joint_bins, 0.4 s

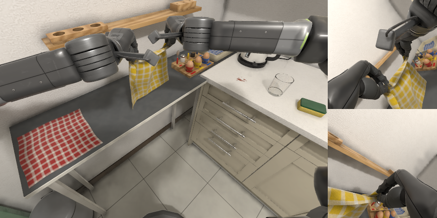R joints 113 41 -106 104 33 -58 86, 626 -149 289, 59 3 -81, 81 1 59, 0, tips 14 41 125, 23 51 126, 7 50 126, -10 43 56, -22 42 51. L joints 95 27 -79 113 29 -77 74, 537 -8 290, 56 -15 -81, -78 22 -58, 0, tips 15 -40 125, 24 -51 126, 6 -51 125, -10 -43 56, -22 -41 51. Torso joints 331. Base. Head -11 46. Camera 80 -17 521, 67 -14 -73, -20 -98 0

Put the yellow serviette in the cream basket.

125 154 131 127 106 162 120 1 128 128 128 128 128 128 128 128 128 128 128 128 128 128 128 134 95 126 106 111 107 138 0 128 128 128 128 128 128 128 128 128 128 128 128 128 128 128 129 128 128 128 128 128
